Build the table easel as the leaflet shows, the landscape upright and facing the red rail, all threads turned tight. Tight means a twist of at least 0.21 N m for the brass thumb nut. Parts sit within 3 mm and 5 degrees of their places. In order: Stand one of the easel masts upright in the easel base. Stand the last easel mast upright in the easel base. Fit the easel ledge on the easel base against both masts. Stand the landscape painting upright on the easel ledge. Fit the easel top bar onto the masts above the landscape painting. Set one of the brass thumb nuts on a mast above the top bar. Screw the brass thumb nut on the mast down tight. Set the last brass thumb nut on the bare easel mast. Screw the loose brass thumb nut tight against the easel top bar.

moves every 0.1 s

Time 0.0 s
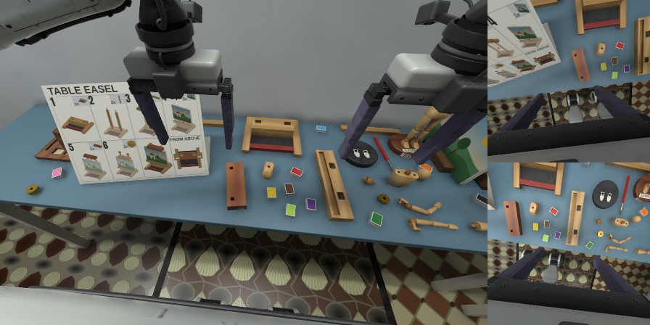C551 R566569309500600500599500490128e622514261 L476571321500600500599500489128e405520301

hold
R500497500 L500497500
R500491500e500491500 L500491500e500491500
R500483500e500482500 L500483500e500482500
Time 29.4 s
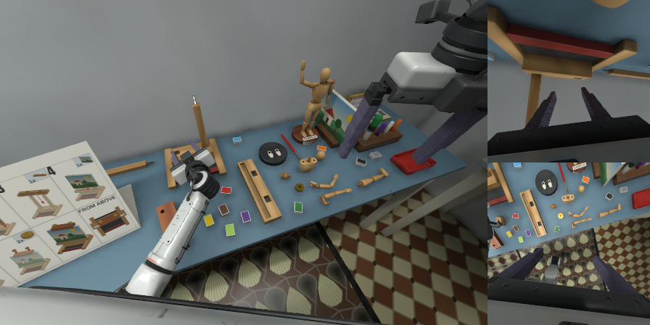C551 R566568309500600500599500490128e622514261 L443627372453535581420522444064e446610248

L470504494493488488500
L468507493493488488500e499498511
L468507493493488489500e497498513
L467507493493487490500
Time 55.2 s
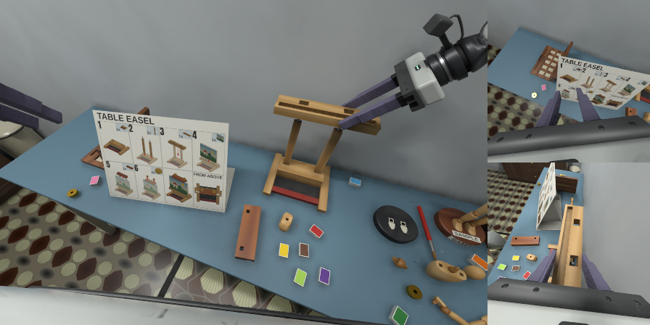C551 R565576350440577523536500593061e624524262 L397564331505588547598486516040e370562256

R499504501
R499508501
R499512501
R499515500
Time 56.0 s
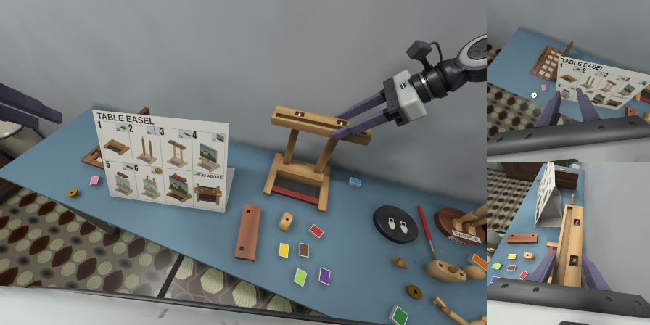C551 R564587350440577523536500593061e624528263 L397564331505588547598486516040e370562256

R500512500
R500515500
R500521500
R500525500
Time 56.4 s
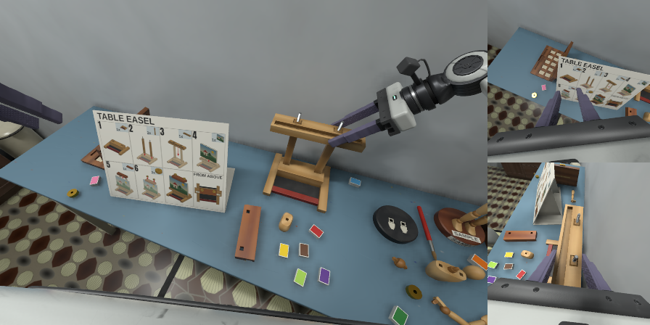C551 R564593351440577523536500593061e623530263 L397564331505588548598486516040e371562256

R500527500
R501529499
R501529500e498510503
R500529500e497509503
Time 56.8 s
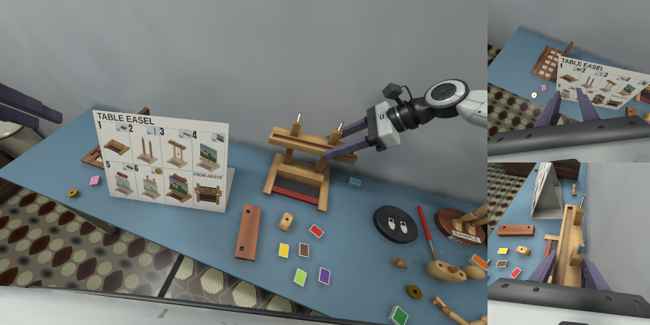C551 R564607350440577523536500593061e623536265 L397564331505588548598486516040e370562256

R500529500
R500529499
R500529499
R500528500
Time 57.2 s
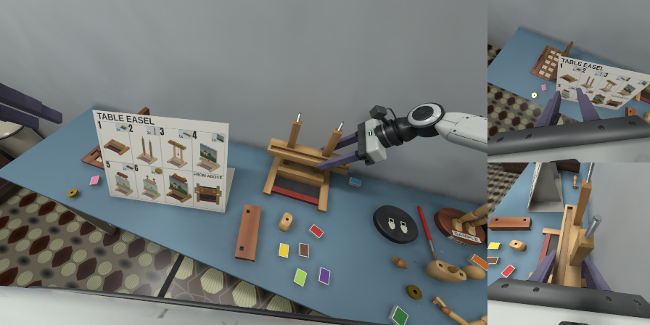C551 R564621350440577523536500593061e621542266 L397564331505588548598486516040e370562256

R500528500
R500526500e494511505
R500522500
R500515499
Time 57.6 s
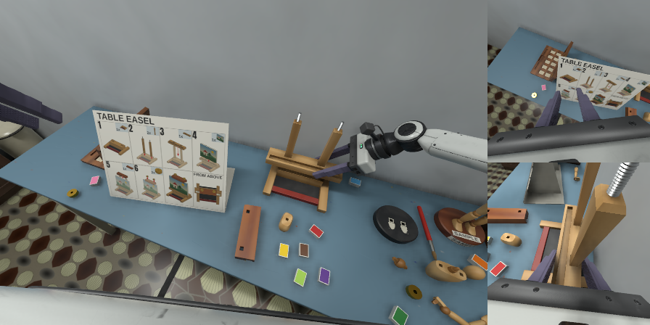C551 R564631350440577523536500593061e618548269 L397564331505588547598486516040e370562256

R500510499
R500506499
R499504500
hold
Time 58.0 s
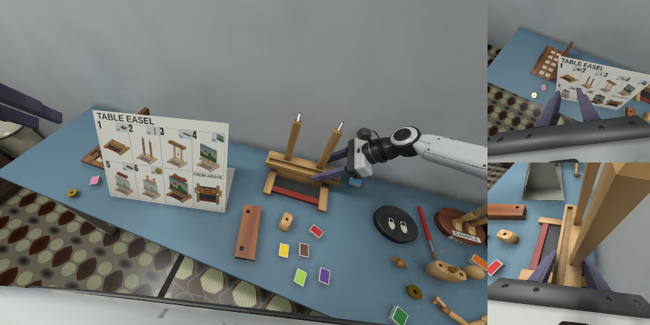C551 R564636350440577523536500593061e617550269 L397564331505588547598486516040e370562256

R500500499
hold
hold
R500501499500500500516
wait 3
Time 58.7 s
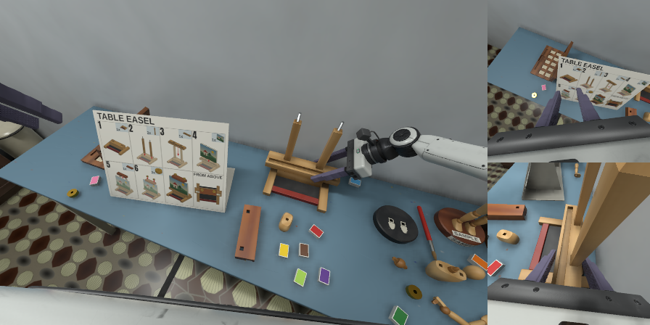C551 R564636350440577523536500593076e617550269 L397564331505588548598486516040e371562256

hold
hold
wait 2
R503496500
R506492498
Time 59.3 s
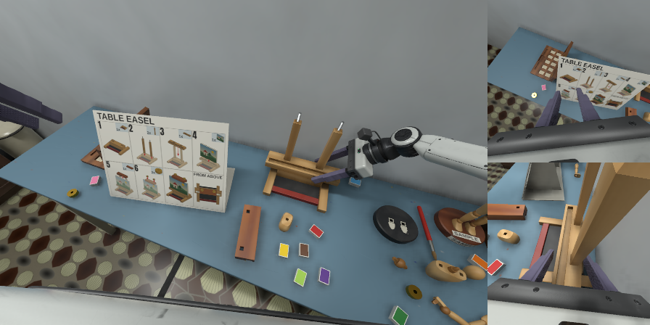C551 R565635350440577523536500593077e618550269 L397564331505588547598486516040e371562256

R510487496
R514483495
R517480494500502499500
R518479492499504498473
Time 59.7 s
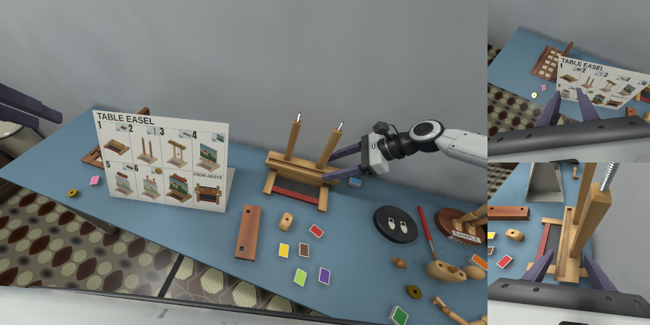C551 R571627347442577525538499592077e622546264 L397564331505588548598486516040e370562256

R519482490498507497500
R519486488498510497500e514480481
R518489488498514496500e514480478
R518492487498516495500
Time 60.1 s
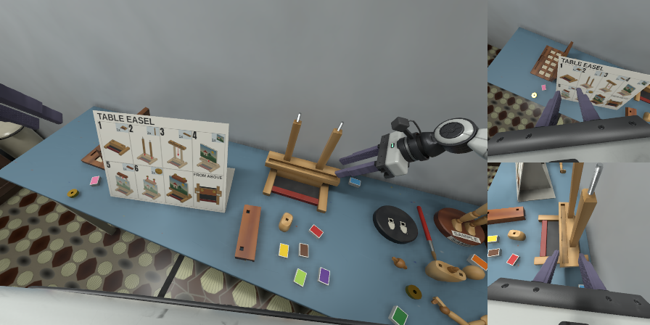C551 R580622342452581532554499584050e628538255 L397564331505588548598486516040e371562256

R519492485498517495500
R521491484498517496500
R523490481499517496500
R526488478500518496500
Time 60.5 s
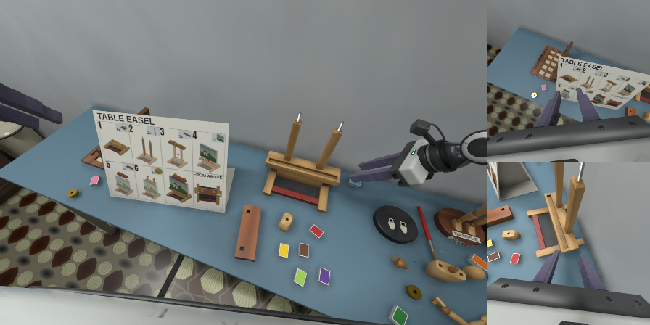C551 R588618335465584541572496569050e634532242 L397564331505588547598486516040e371562256

R527487477501518496500
R528487477501518495500
R527488479502518495500
R525489481503518496500
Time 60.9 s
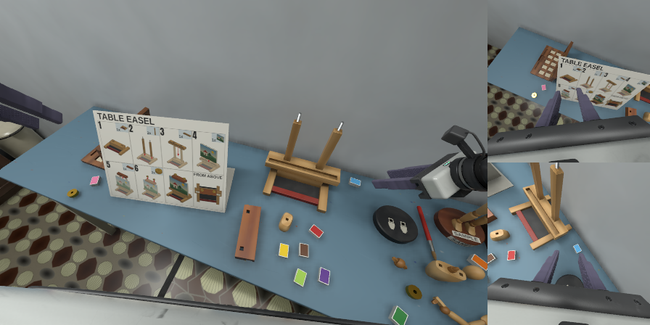C551 R601611324486585551589488544050e637534224 L397564331505588548598486516040e371562256

R524490482503517496500
R525491483504517496500
R529493482506517496500
R532494481507516496500
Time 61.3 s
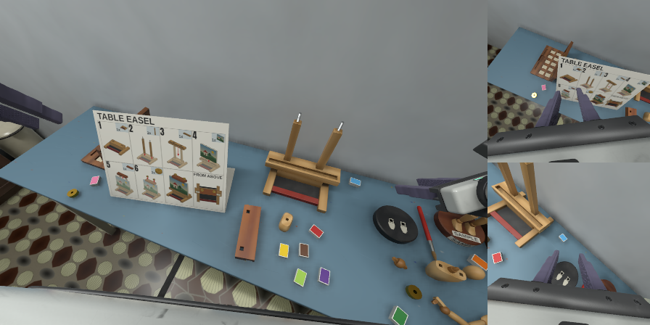C551 R613608316506580559596480518050e636538209 L397564331505588547598486516040e371562256

R535494479507516497500
R537495478508515497500
R538495478510514497500e485514457
R539494478512513497500
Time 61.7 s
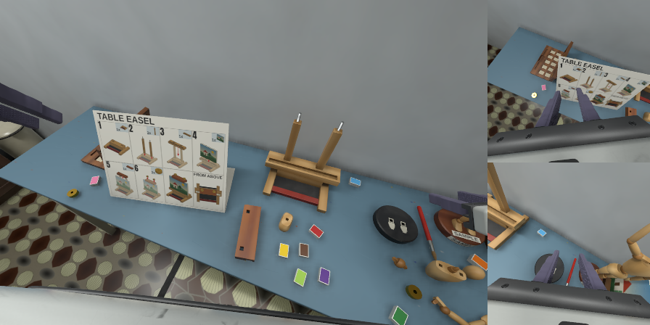C551 R630605306523571567597475492050e631542191 L397564331505588548598486516040e371562256

R539493478513512499500
R538494477512509501500
R537496476508506504500
R536497476505503507500e485487476
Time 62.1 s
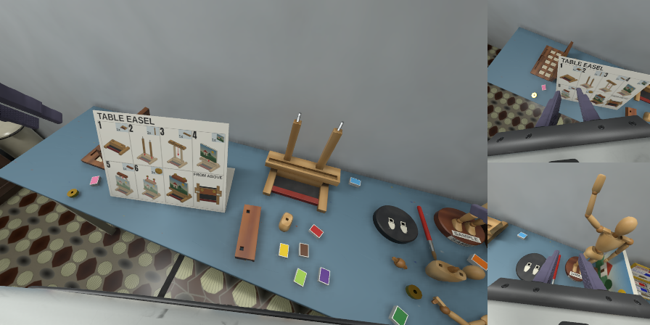C551 R647603295529561573596482477050e621545174 L397564331505588548598486516040e371562256

R529497480502500507500e493477487
R521497486500499507500
R517498489499499507500
R517499489498499506500e503473505
